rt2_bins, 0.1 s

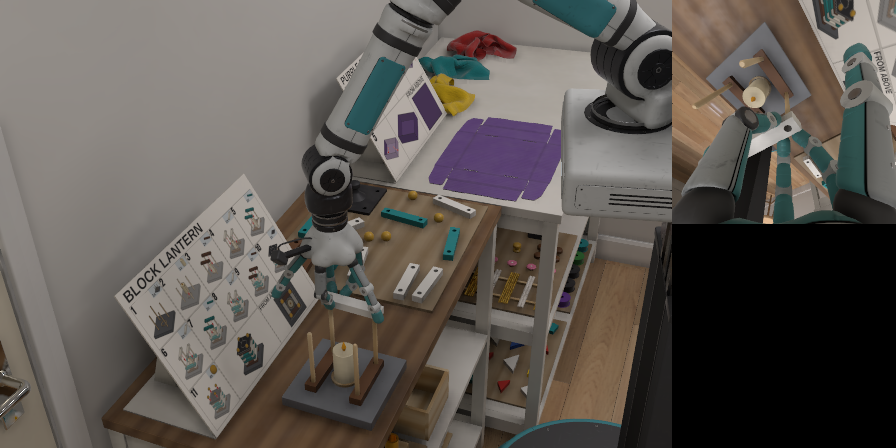R 534 236 166, 0 0 -100, -20 -98 0, 21, tips 0 -19 147, 97 -32 142, 11 15 147, -11 14 147, -94 -31 143. Base. Camera 230 1394 1074, 21 -82 -54, -98 -22 -5

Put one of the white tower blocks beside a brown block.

0 128 128 124 128 128 128 246 128 128 128 128 128 128 128 128 128 128 128 128 128 128 128 128 128 128
